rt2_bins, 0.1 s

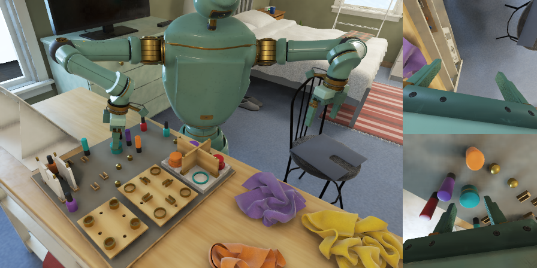R 419 -361 60, 4 -20 -98, 99 17 0, 56. L 477 344 174, 0 0 -100, -38 92 0, 110. Camera 1190 -161 634, -81 11 -58, 10 99 5

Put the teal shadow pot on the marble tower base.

0 128 128 122 128 128 128 125 128 128 128 128 128 128 0
